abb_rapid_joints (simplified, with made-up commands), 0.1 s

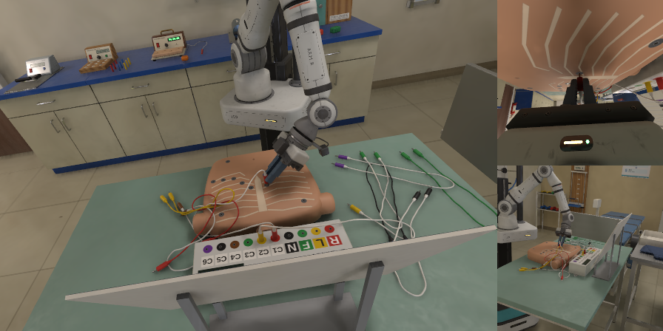R joints -48 39 117 -62 52 149, 472 227 870, 45 -53 -72, 76 65 -1, 11. Torso joints 499. Base. Camera 992 485 1374, -67 -41 -62, -42 90 -14
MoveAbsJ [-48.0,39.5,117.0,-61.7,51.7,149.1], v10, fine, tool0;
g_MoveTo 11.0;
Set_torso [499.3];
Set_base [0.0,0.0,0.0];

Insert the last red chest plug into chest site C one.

MoveAbsJ [-47.9,40.2,116.9,-62.0,51.3,149.7], v30, fine, tool0;
g_MoveTo 0.0;
